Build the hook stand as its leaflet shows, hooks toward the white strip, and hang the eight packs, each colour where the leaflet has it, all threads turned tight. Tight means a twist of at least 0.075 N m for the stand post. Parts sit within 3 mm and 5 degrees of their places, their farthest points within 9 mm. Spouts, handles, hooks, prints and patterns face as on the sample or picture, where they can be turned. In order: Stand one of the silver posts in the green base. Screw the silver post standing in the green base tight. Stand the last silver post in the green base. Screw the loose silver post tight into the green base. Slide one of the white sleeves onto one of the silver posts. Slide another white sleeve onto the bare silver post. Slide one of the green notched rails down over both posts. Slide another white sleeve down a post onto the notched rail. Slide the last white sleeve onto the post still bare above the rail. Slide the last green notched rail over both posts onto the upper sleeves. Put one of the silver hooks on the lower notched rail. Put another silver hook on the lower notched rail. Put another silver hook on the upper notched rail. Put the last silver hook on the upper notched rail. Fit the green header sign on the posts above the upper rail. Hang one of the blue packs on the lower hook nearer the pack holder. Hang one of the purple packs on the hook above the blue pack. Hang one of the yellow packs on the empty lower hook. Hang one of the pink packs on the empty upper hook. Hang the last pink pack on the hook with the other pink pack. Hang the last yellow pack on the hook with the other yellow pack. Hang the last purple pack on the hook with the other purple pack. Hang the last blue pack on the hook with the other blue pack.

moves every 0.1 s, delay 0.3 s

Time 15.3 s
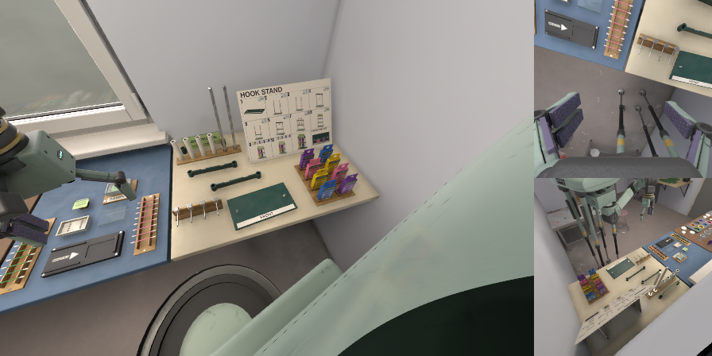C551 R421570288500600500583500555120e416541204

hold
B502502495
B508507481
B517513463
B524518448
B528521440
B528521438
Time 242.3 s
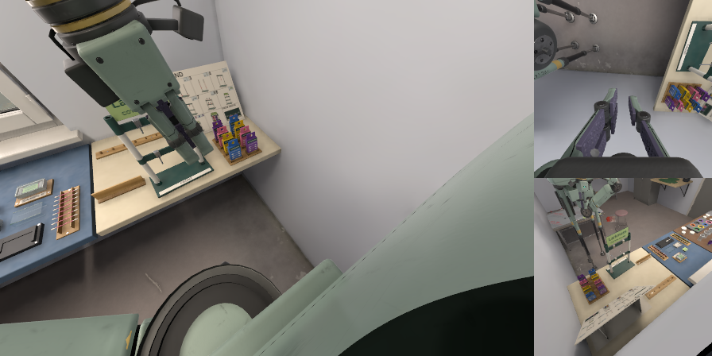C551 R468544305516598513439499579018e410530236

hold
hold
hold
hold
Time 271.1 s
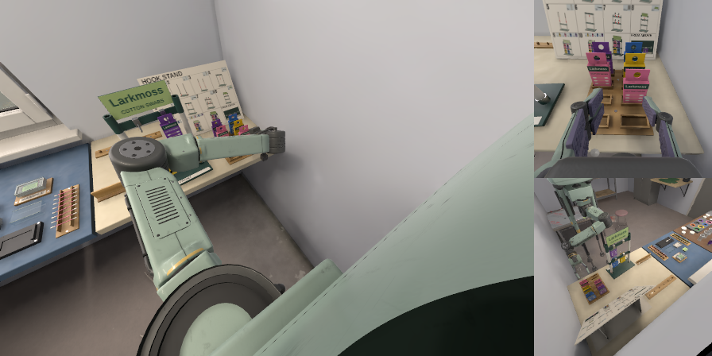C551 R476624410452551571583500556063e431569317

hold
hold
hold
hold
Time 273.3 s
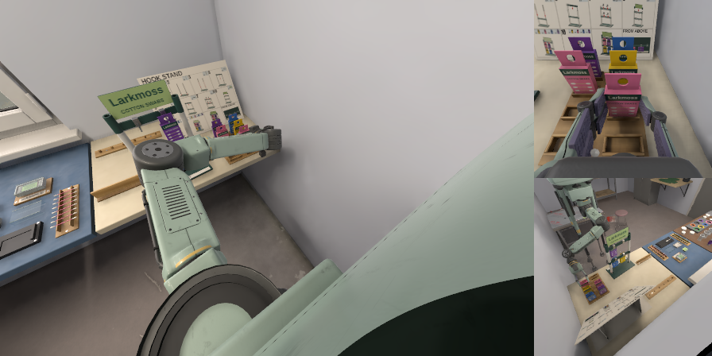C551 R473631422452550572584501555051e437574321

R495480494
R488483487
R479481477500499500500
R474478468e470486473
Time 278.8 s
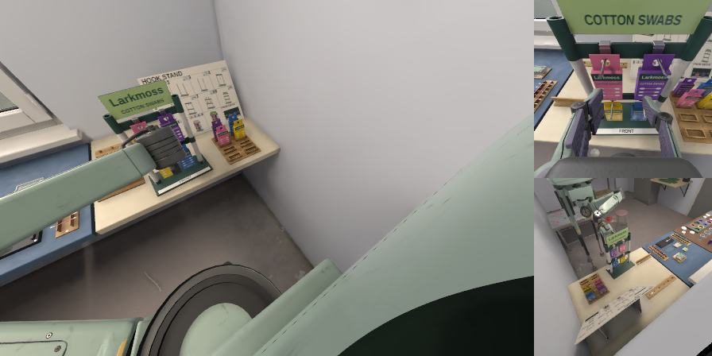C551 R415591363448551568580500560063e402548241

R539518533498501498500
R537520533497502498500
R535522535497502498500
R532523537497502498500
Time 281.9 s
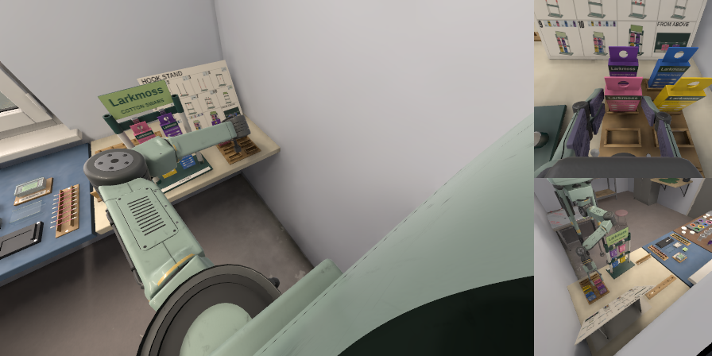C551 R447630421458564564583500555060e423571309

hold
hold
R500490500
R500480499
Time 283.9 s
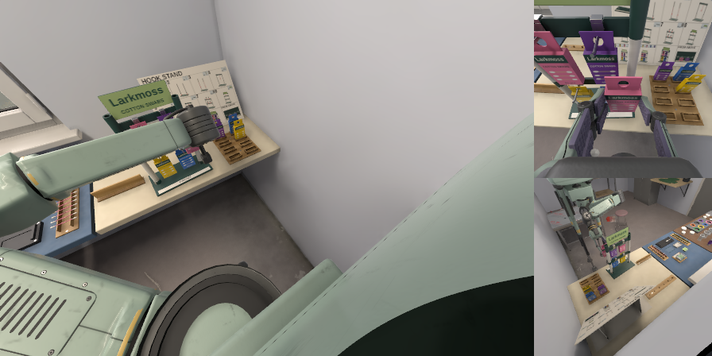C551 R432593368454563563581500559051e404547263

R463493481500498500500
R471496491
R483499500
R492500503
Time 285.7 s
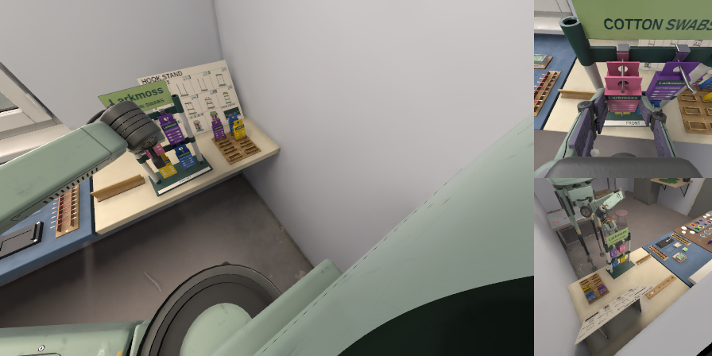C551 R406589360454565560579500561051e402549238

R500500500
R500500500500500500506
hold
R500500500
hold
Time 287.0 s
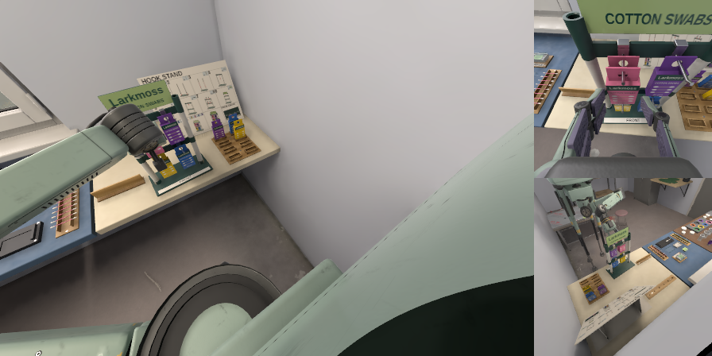C551 R409589356454565561579500561057e402550236

R535516528
R537517534500501500500
R537518538
R536518540500501500500e508506561
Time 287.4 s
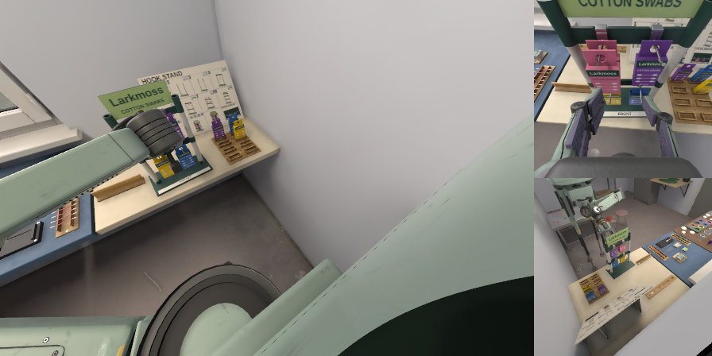C551 R420592359454564561580500560063e402549241

R536517542500501500500e511510561
R534517543
R533517543500501500500
R532518543500502500500
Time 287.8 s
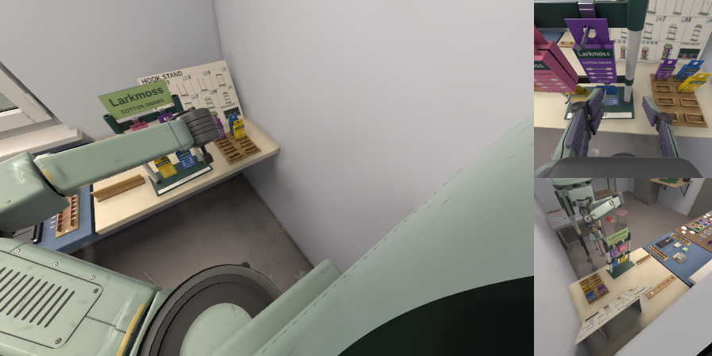C551 R435599375455564562581500559063e404549266

R531517543
R531518544
R530519543501502500500e528518542
R529520543e528521538
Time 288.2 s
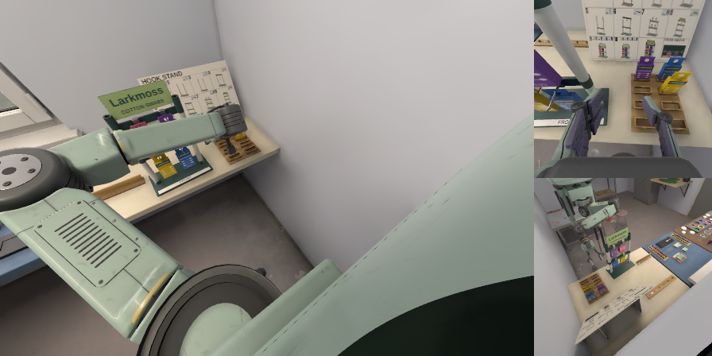C551 R449607394455565562581500558063e412553290

R530521543
R529520542500501500500
R523518534
R515515526500502500500
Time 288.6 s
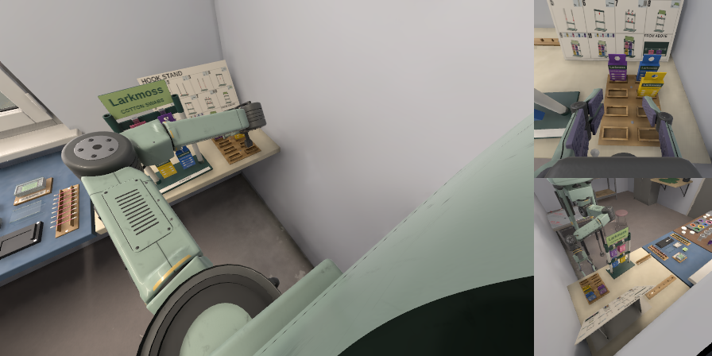C551 R462615412456564563582500557063e424560308

R505510516
R499507508
hold
R499501501
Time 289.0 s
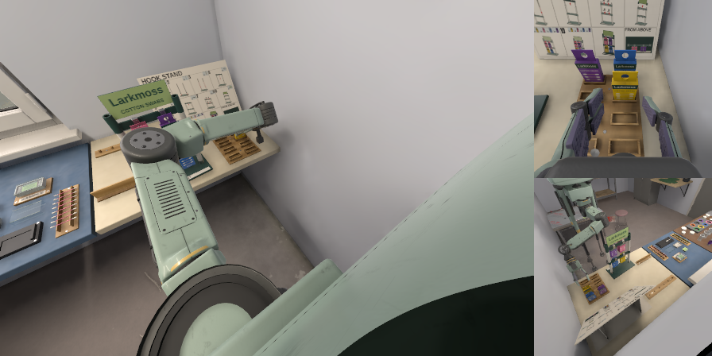C551 R471622426457564563583501556063e437566320

hold
hold
hold
R496504504
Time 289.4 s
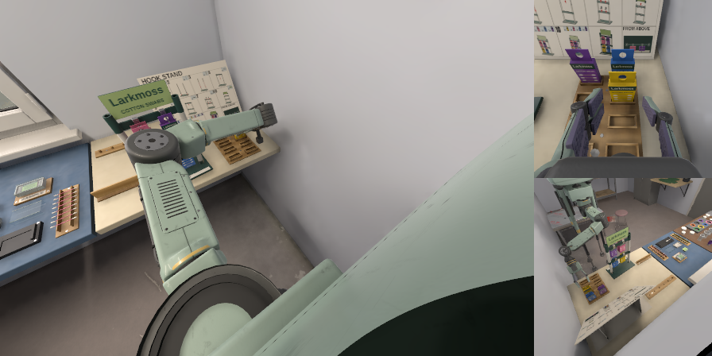C551 R471623427457564564583501555063e438568321

R494508508500500499497
R492512511
R492512512
R492511511
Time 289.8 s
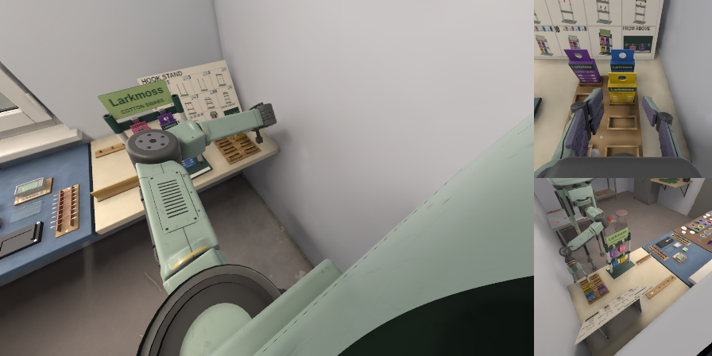C551 R469625428457564564583500555063e438568321

R494509509501500500500
R496505505
hold
hold
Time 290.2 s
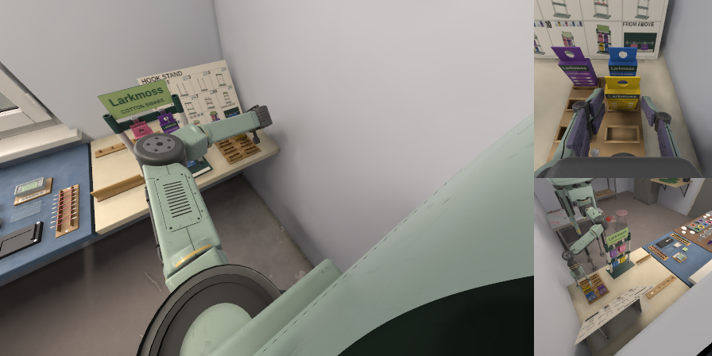C551 R466629433458565564583500555060e439571323

R500500500500500500489
hold
hold
hold
hold
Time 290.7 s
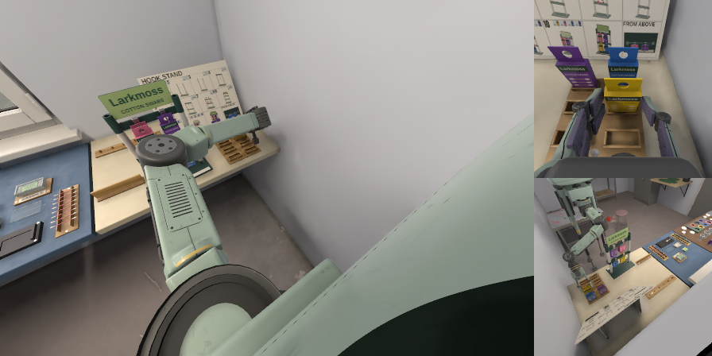C551 R466630434458564564583499555060e440572323

hold
R500491500
R500483498
R498479492
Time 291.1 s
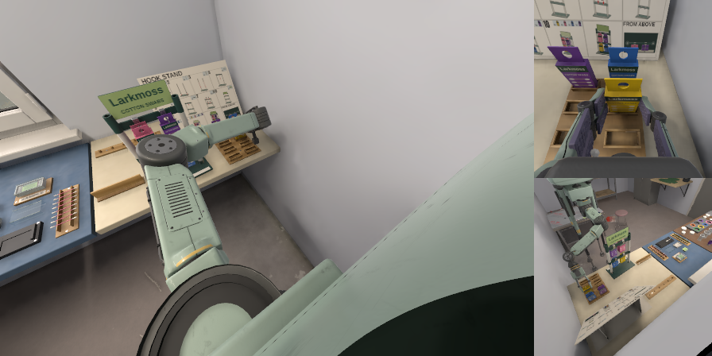C551 R466630434458564564583499555051e440572323

R495482483
R489486470e476491482
R485490459500499500500
R482495453
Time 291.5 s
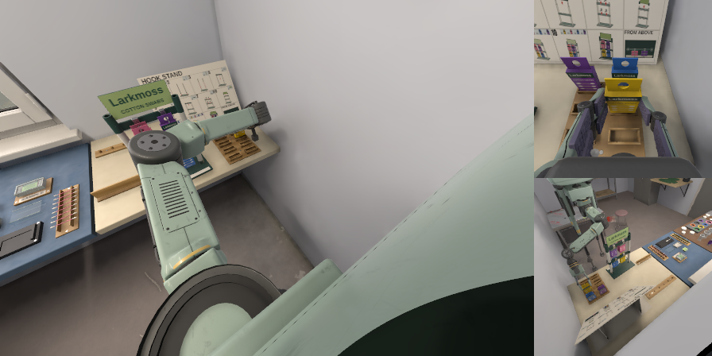C551 R465624431458564564583499555051e438569322

R480497450
R478498450499499500500
R477500451
R475501451499498500500
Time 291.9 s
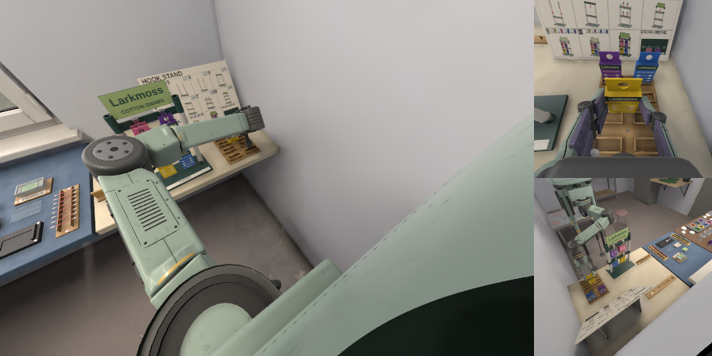C551 R459620414458564564583499556051e426565311

R474501452e474496458
R472501453
R470501455500499500500
R467501455500498500500
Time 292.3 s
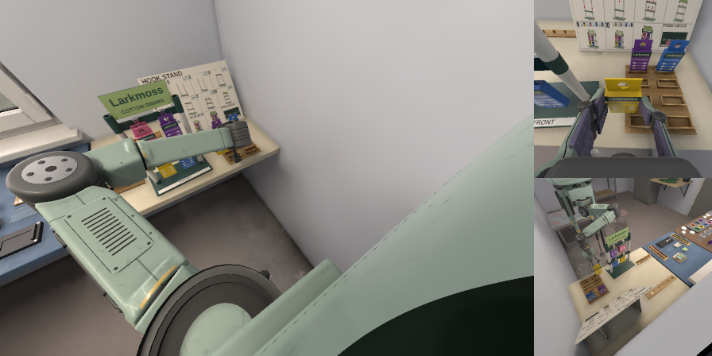C551 R449620393457564563582500557051e414560295

R466501457
R463501459499498500500
R462500462e491495443
R460499465500498500500e495497444
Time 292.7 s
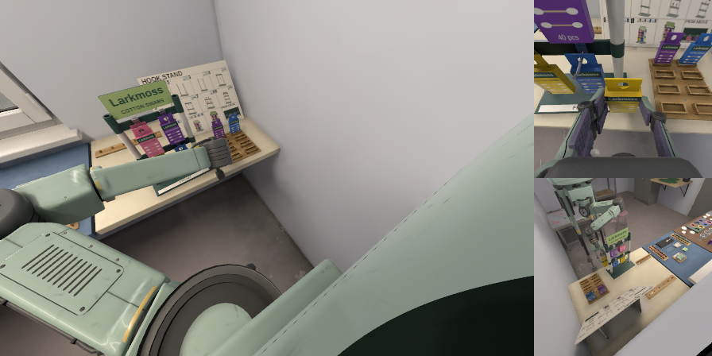C551 R436620374456564563581499558051e404558275

R461498469e499497447
R467498478500499501500
R475498488
R485500498499499500500
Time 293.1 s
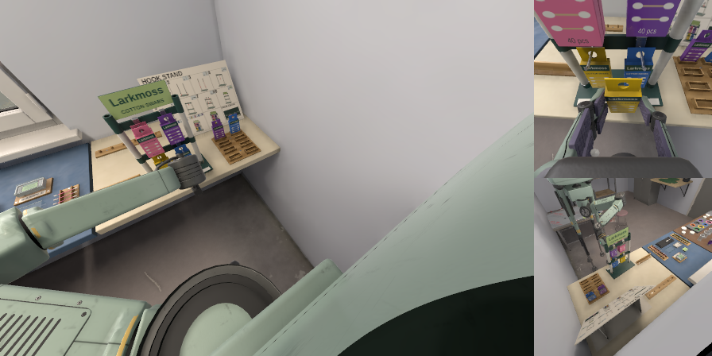C551 R420620358454564561580499560051e400556251

R492500503
hold
hold
hold
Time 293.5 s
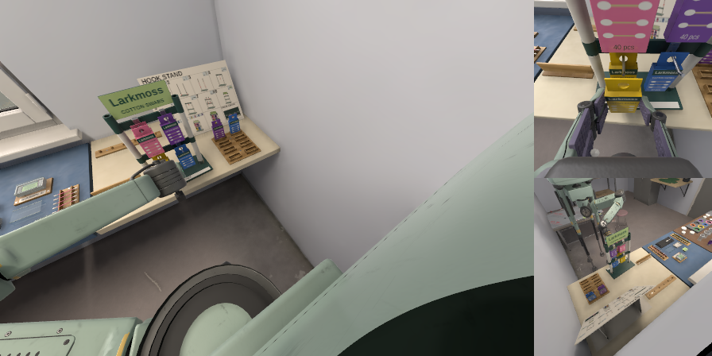C551 R410619354454565561579500561051e400555238

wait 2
R497500504501500500500
R494501508
R492503511
R492504511
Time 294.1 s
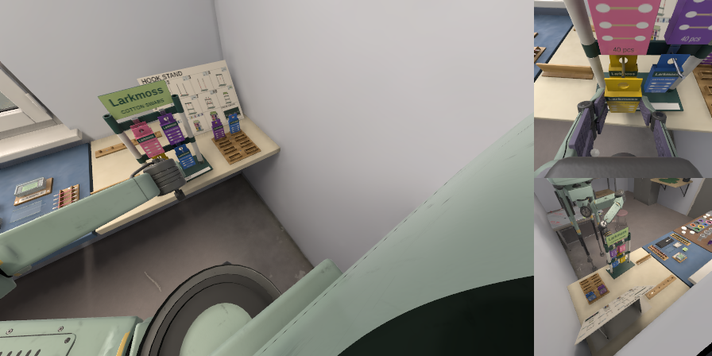C551 R410619354454565561579500561051e400554239

R492504510
R493504508
R496503505
R499501502501500500500
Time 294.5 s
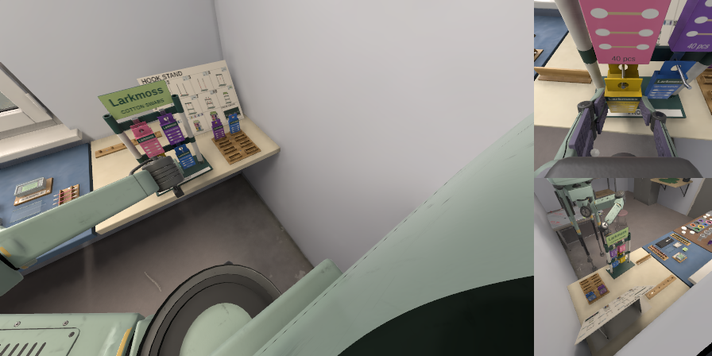C551 R407620358454564561579500561051e400556242

hold
hold
R500500500500500500506
hold
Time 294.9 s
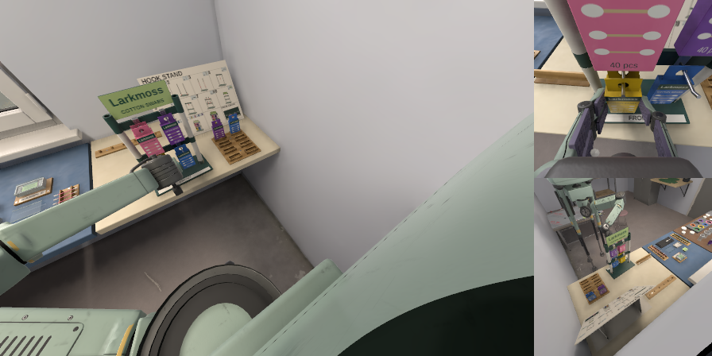C551 R405621361454564561579499561051e400557243

hold
hold
hold
hold
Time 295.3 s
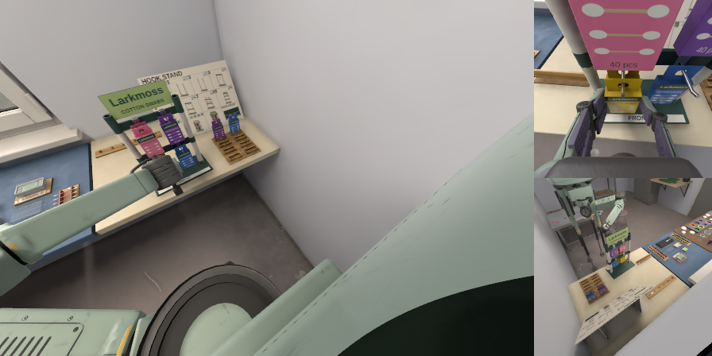C551 R405621361454564562579499561056e399557243

R506498492
R512497485
R515497483
R517499488500500500506
R524501500499501500500
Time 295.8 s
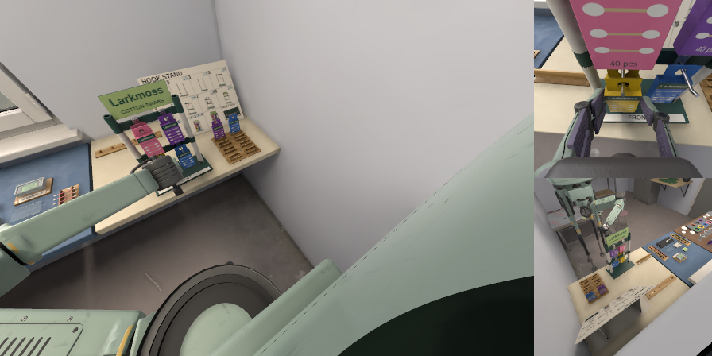C551 R406621359454564562579499561057e400557242

R532502514
R538503526
R539503534500501499500
R539501540
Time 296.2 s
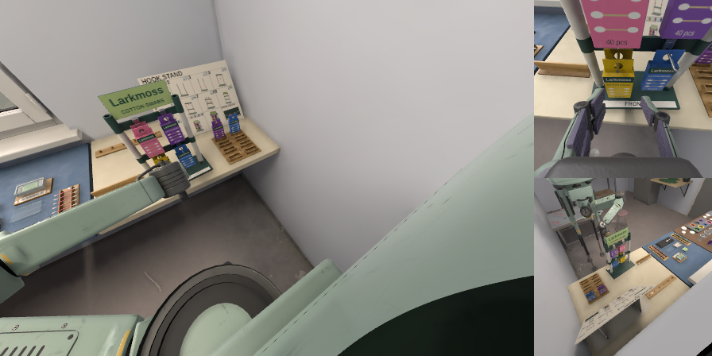C551 R414621355454564562580499560060e400556242

R535498542499501500500e511507558
R532497546
R526496548500502500500
R521495551
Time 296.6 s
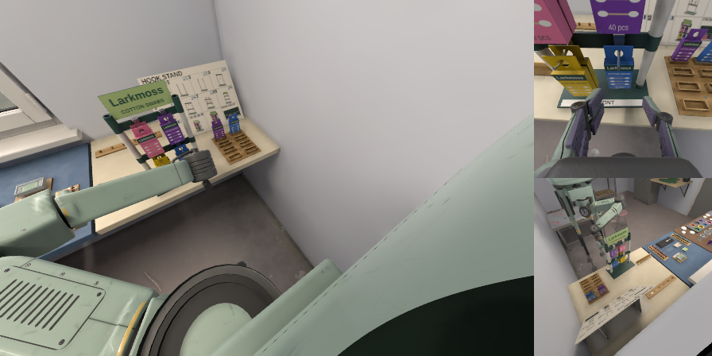C551 R430621368455564562580499559063e401558264

R517495553
R512497553500501500500
R509498555500502500500
R505501555501502500500
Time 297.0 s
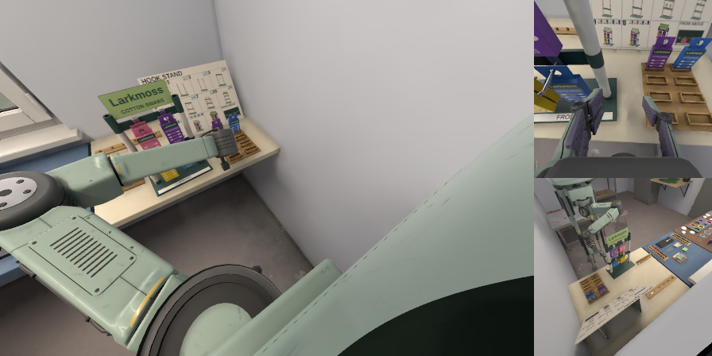C551 R442620389456565562582500558063e408560286

R501504553501502501500
R497508542
R495510531
R494509519501501500500e506512508
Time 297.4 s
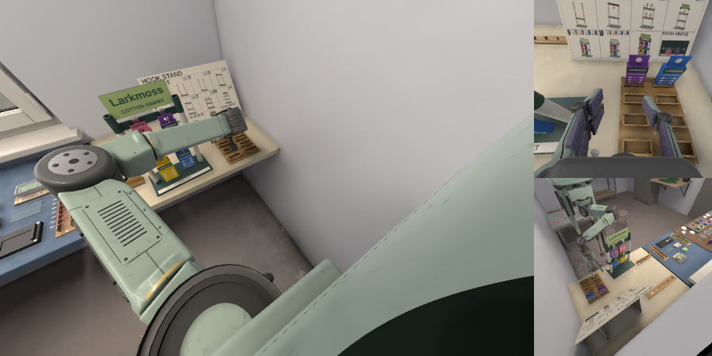C551 R446619412457565563582500557063e419562303

R494505509
hold
R498501500
hold
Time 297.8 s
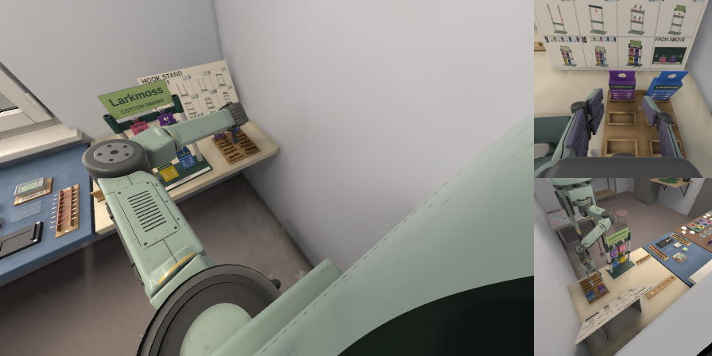C551 R445623426457565563583500556063e425567311

hold
hold
R496504503
R494509507500500500497
